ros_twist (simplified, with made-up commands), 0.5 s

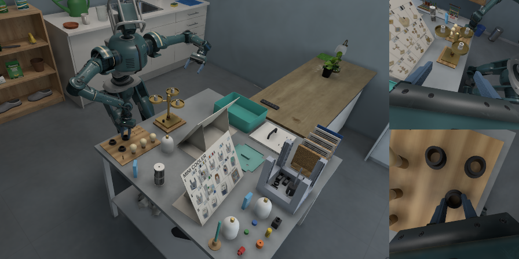R 384 -324 29, 11 -23 -97, -87 -50 1, 34. L 395 263 309, 14 -81 -57, -99 -17 0, 99. Base. Camera 1527 -1063 1193, -48 61 -63, 74 67 8

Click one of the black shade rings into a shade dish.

right_twist: {linear: {x: 0.003, y: 0.047, z: 0.139}, angular: {x: 0.00, y: 0.00, z: 0.00}}
right_gripper: {position: 0.000}
left_twist: {linear: {x: 0.000, y: 0.000, z: 0.000}, angular: {x: 0.00, y: 0.00, z: 0.00}}
left_gripper: {position: 0.099}
cmd_vel: {linear: {x: 0.000, y: 0.000}, angular: {z: 0.000}}
